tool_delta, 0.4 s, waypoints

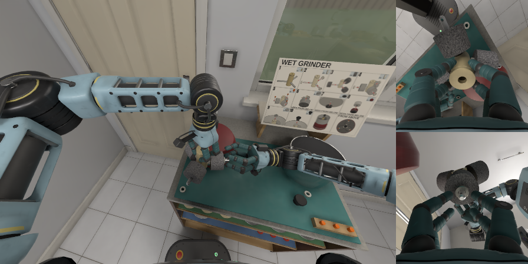R 111 407 258, -100 -4 0, 1 -26 -97, 31, tips 19 -23 131, 19 24 131, -19 23 131, -19 -23 131. L 15 372 252, 0 100 0, -60 0 80, 18, tips 19 18 130, 19 -17 130, -19 -16 130, -19 16 130. Base. Camera 1442, 0 73 68, 100 0 0

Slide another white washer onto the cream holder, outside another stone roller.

R513503483502519491501t500500500i500500500m500500500r500500500 L524517493500500526485t498474487i508539473m508537475r508463475 B500500500
